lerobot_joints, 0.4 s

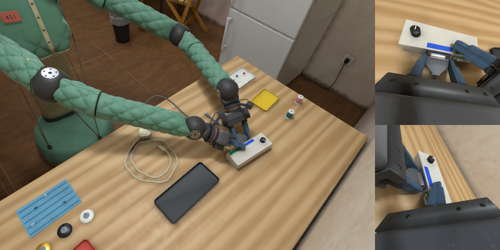R joints 79 -18 -102 31 -106 8 -35, 1036 456 53, 63 69 -36, 63 -18 76, 0. L joints 47 49 -40 80 52 -51 -165, 1002 499 27, 73 -10 -67, -10 -99 4, 53. Torso joints 581. Camera 1288 -71 826, -46 42 -78, 60 80 7
{"right_j1.pos": 79.1, "right_j2.pos": -18.2, "right_j3.pos": -102.3, "right_j4.pos": 31.1, "right_j5.pos": -105.9, "right_j6.pos": 8.1, "right_j7.pos": -35.5, "right_grip.pos": 0, "left_j1.pos": 47.0, "left_j2.pos": 48.8, "left_j3.pos": -40.3, "left_j4.pos": 80.4, "left_j5.pos": 51.6, "left_j6.pos": -51.4, "left_j7.pos": -165.0, "left_grip.pos": 48, "t1.pos": 581.3}

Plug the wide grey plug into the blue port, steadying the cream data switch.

{"right_j1.pos": 78.6, "right_j2.pos": -18.5, "right_j3.pos": -102.9, "right_j4.pos": 30.7, "right_j5.pos": -101.6, "right_j6.pos": 10.5, "right_j7.pos": -39.0, "right_grip.pos": 0, "left_j1.pos": 47.5, "left_j2.pos": 48.5, "left_j3.pos": -40.4, "left_j4.pos": 78.6, "left_j5.pos": 55.6, "left_j6.pos": -49.4, "left_j7.pos": -170.4, "left_grip.pos": 38, "t1.pos": 579.6}
